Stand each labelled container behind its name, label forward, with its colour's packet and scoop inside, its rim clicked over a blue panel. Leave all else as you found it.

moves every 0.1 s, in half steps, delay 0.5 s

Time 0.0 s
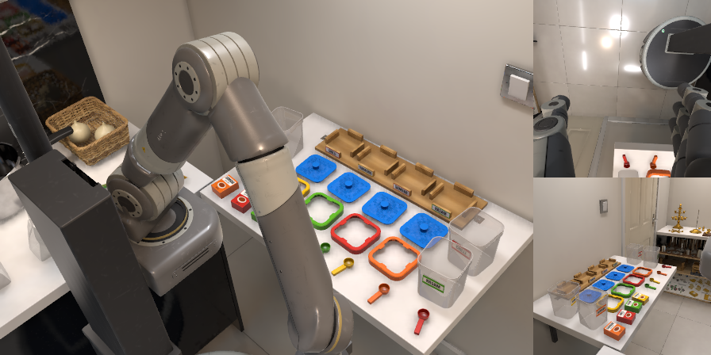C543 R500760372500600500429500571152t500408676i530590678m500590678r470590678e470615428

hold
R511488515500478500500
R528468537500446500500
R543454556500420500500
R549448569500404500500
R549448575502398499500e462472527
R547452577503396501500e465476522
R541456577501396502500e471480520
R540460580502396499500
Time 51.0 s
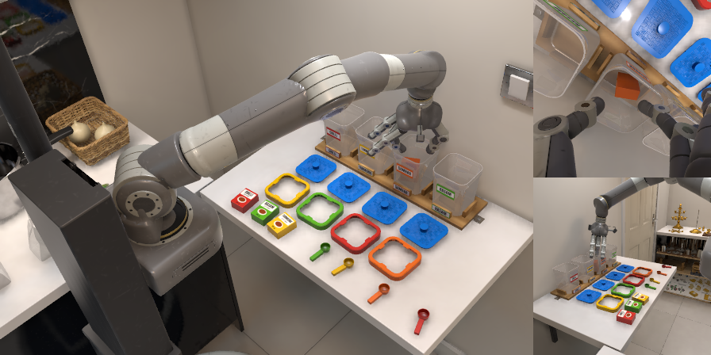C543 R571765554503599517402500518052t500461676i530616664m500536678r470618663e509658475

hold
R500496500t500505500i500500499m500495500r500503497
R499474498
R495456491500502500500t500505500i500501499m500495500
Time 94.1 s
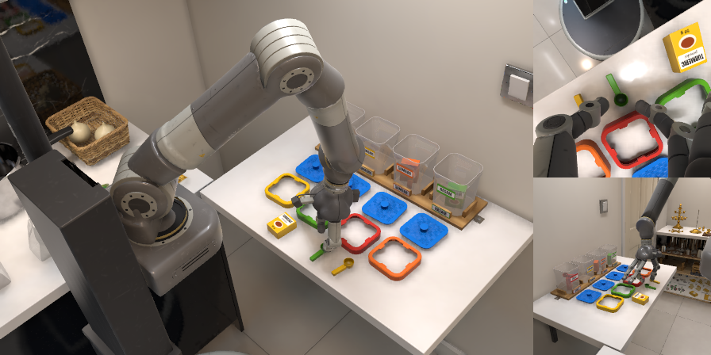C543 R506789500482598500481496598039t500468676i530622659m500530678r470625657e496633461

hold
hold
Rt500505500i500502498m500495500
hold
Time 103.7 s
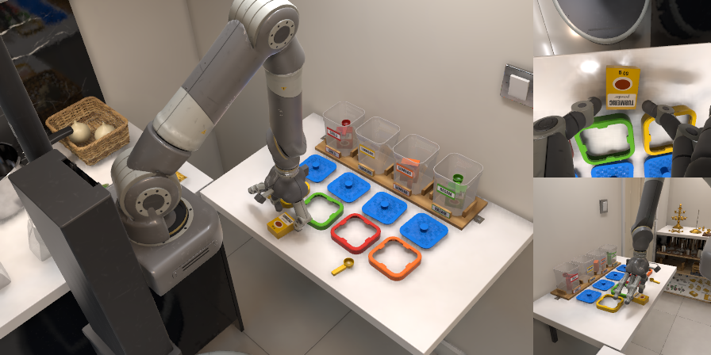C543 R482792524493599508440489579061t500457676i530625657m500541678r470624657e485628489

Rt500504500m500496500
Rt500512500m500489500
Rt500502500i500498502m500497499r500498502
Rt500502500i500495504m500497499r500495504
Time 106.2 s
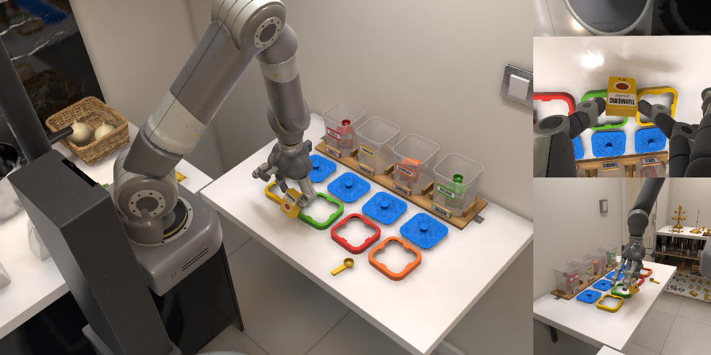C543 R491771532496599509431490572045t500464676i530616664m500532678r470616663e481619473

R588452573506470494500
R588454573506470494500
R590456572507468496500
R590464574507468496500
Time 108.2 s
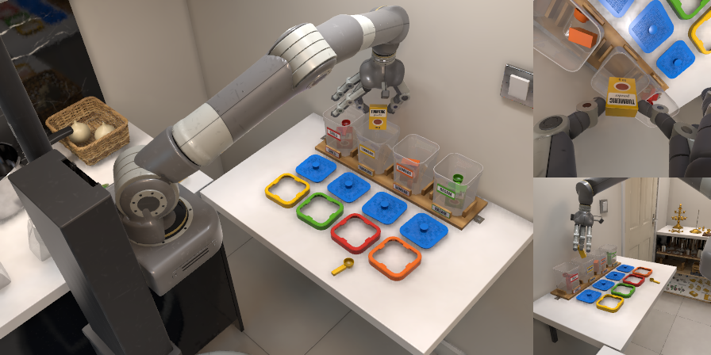C543 R549748578497598518401495509045t500464676i530616664m500532678r470616663e501649487

R499514498
hold
hold
hold
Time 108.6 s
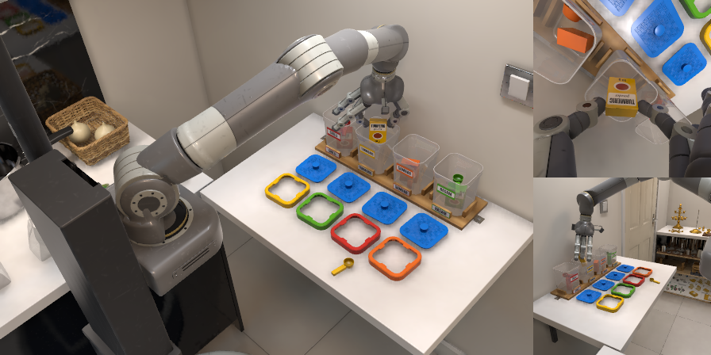C543 R549761578496598518401495509045t500464676i530616664m500532678r470616663e504655488

Rr500499501
Rt500501500m500499500r500499500
Rt500499500m500501500r500500499
Rt500498500m500502500r500501499
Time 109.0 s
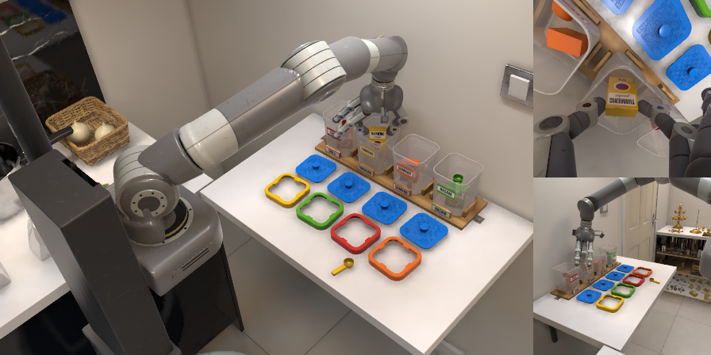C543 R549766578497598518401495509045t500464676i530616664m500532678r470616663e505658488

Rt500497500m500503500
Rm500502500
Rt500499500i500504497m500502500r500504498
Ri500506495r500506496
Ri500507495r500505496
Rt500499500i500505496m500501500r500503497
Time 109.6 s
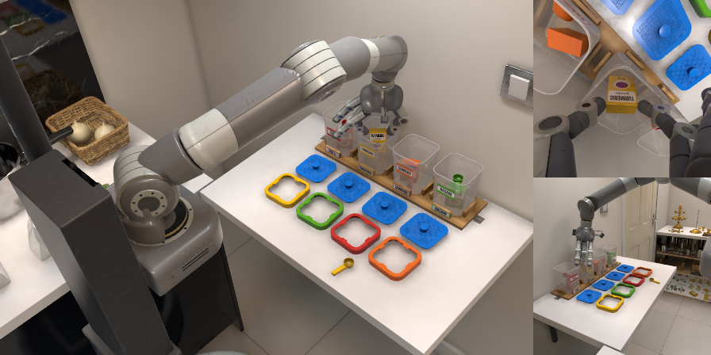C543 R549766578497598518401495509048t500463676i530616664m500534678r470616663e505657488

Rr500502498
Ri500501499r500504496
hold
R500496500t500504500m500496500r500504497
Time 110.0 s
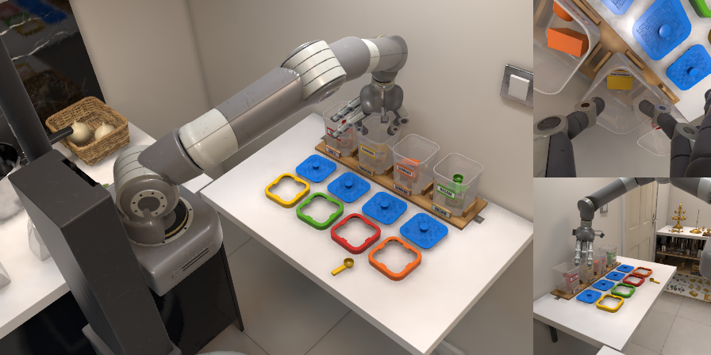C543 R549766578497598518401495509051t500461676i530621660m500536678r470622659e505657488

R500474500m500495500
R498450492500502500500t500504500m500495500
R487444458498508501500t500504500m500496500
R472456419494516500500t500509498i500498502m500487496r500498502
R466484393494520500500t500502500i500501500m500499500r500500499
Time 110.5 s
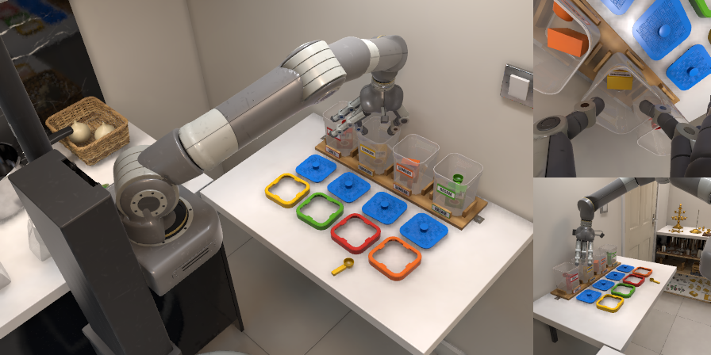C543 R549766578497598518401495509052t500461676i530624658m500537678r470621660e505657488

R464512385494522500500t500509498i500498502m500487497r500498502
R464530385492522502500t500499501i500501499m500505502r500501499
R464536385492522502500t500498501
R464538385492522500500e480468450
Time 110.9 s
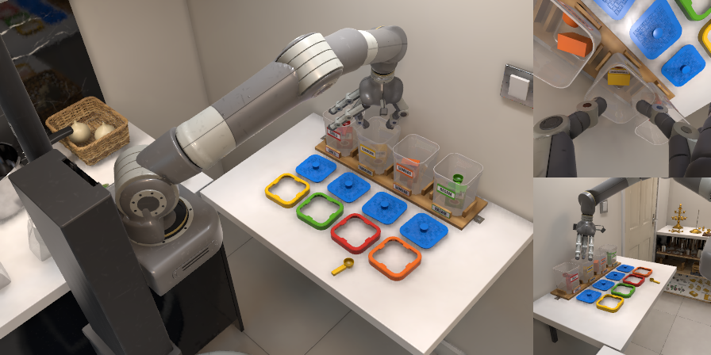C543 R548757574497598517401495512043t500465676i530624657m500531678r470624657e503650484

R464540385492522500500r500503497e482472455
R465540387492520502500
R463540388492520502500
R463540388492522502500
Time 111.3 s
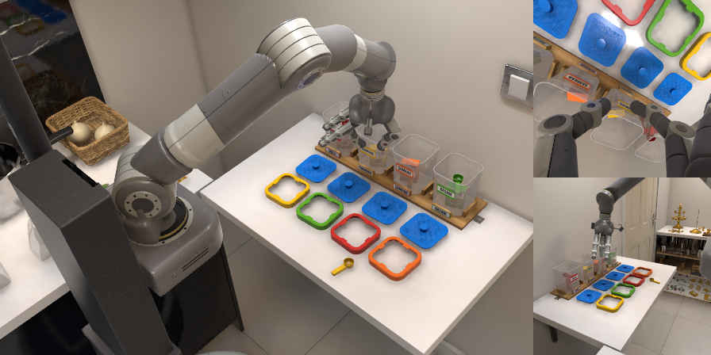C543 R540758549500599513404497528027t500472675i530623658m500522676r470624657e497636470

R465540387492522502500
R465542389492520502500
R468542397494520502500
R475536422497516503500
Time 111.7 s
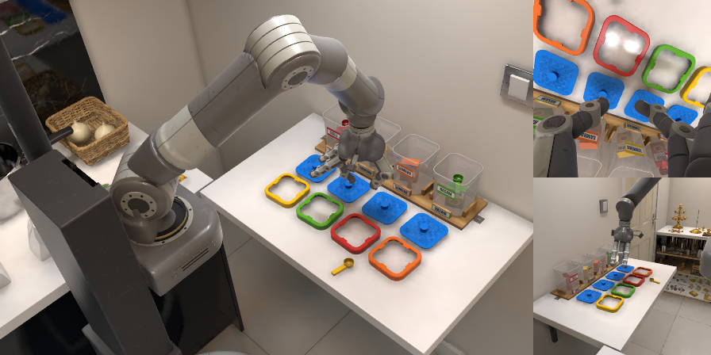C543 R531768521502600507411498546038t500468676i530623658m500530678r470622659e491627458

R483528447497510503500
R492516473496504501500
hold
hold
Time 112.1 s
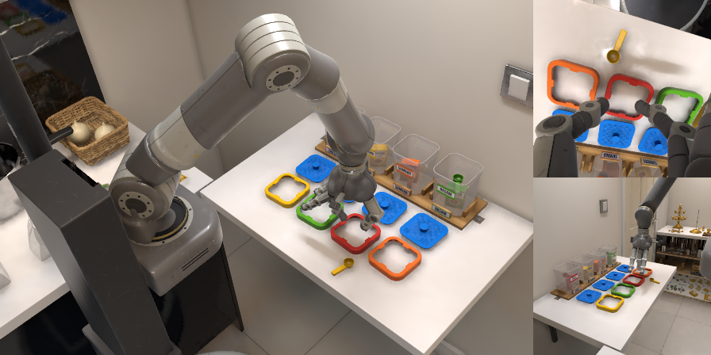C543 R523778496501600502420500560038t500468676i530623658m500530678r470622659e489625453

hold
R502524499500504500500
R502546499500506500500
R500550500
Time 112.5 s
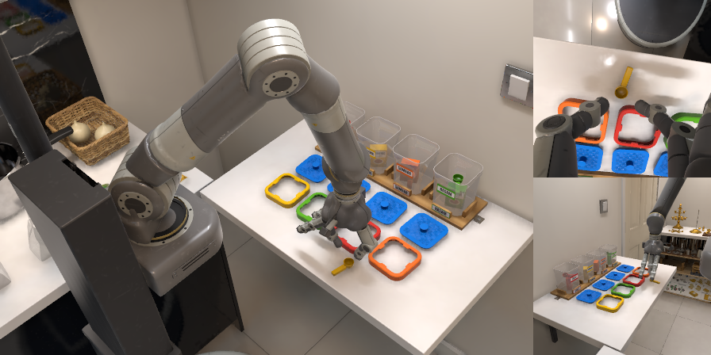C543 R519783486500600500424500565038t500468676i530623658m500530678r470622659e490626451

R500540500
R500528500
R500518500
R500508500
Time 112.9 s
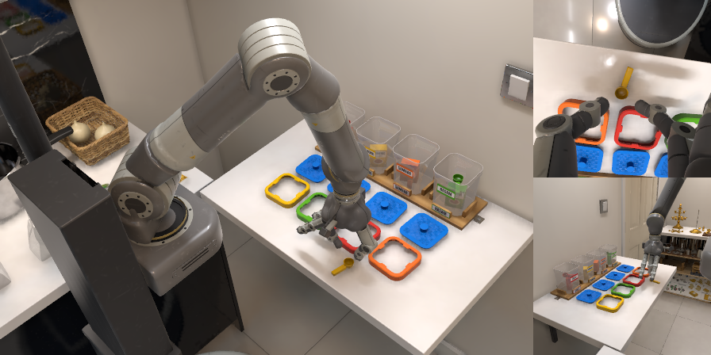C543 R519786486500600500425500567038t500468676i530623658m500530678r470622659e493629454

hold
hold
hold
Rt500504500m500496500r500502498
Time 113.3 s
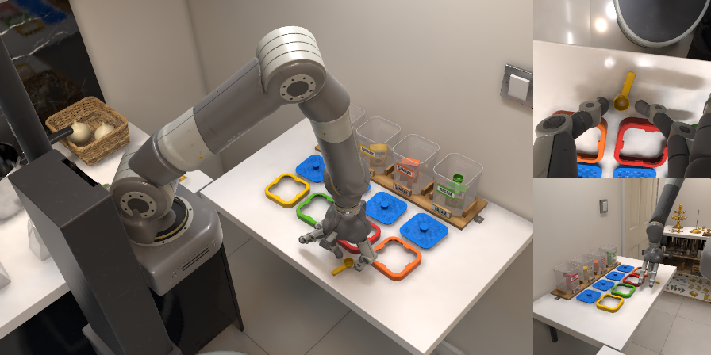C543 R520794486500600500426500567038t500468676i530623658m500530678r470622659e497634457

Rm500495500
Rt500505500m500495500
Rt500504500m500495500r500503497
Rt500504500m500495500
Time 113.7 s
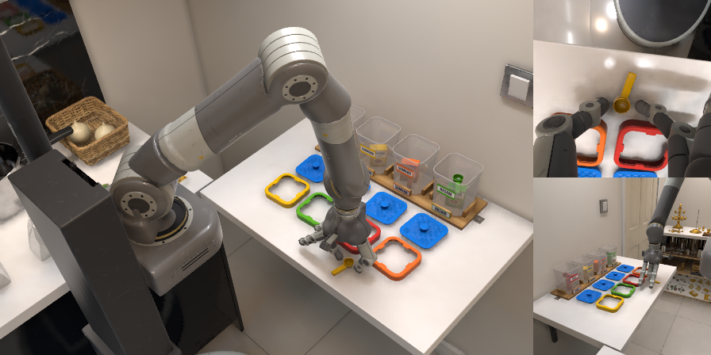C543 R520795486500600500426500567038t500468676i530623658m500530678r470622659e497634458

Rt500501500m500499500
Rt500502500i500499500m500497499r500502498
Rt500502500i500498502m500496499r500500499
Ri500498502r500499500
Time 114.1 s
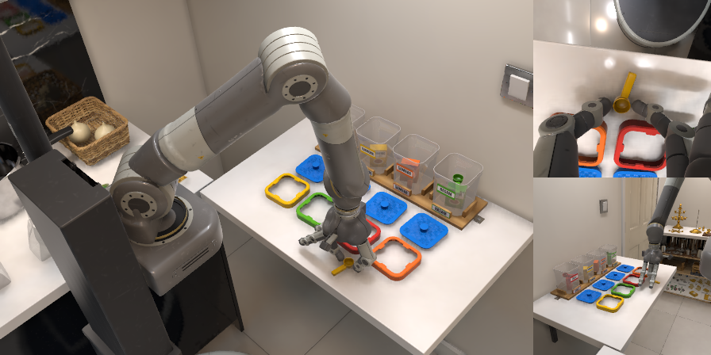C543 R520795486500600500426500567029t500472676i530623658m500525678r470621660e497634458

Rt500502499i500499501
Rt500503499r500502498
Rr500503497
Ri500499501
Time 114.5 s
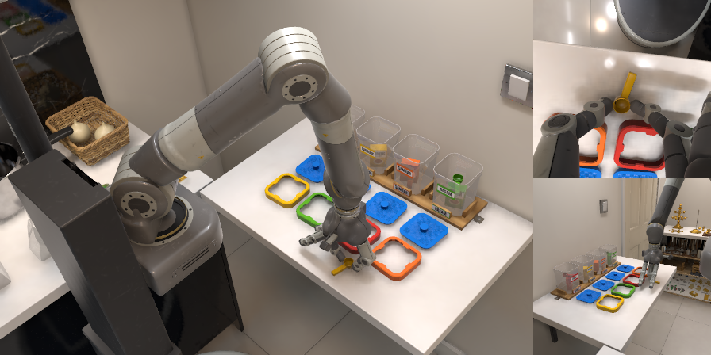C543 R520795486500600500426500567024t500475676i530621661m500522678r470620661e497634458

R500496500
R502478508
R505456522502498499500
R515446556502488499500
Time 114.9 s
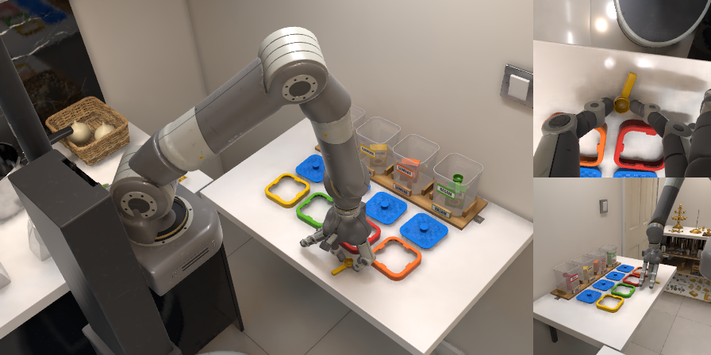C543 R520795486500600500426500567022t500475676i530619662m500521678r470614666e497634458

R528446590504482499500
R534448609506480498500
R535448611506478498500
R535448611506478498500
